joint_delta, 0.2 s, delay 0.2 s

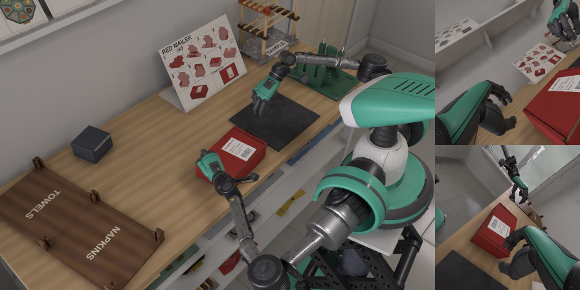R joints 84 59 -72 99 108 -66 -50, 511 -170 182, 15 1 -99, 13 99 3, 29, tips 15 25 124, 24 69 125, 6 69 125, -10 40 66, -21 39 60. L joints 49 73 -60 121 5 -16 68, 542 165 152, 56 -32 -76, -66 39 -65, 30, tips 15 -24 124, 24 -69 125, 7 -69 125, -10 -40 66, -22 -39 60. Torso joints 271. Base. Camera -72 1025 1330, 39 -58 -71, -83 -56 0

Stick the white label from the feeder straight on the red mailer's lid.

done
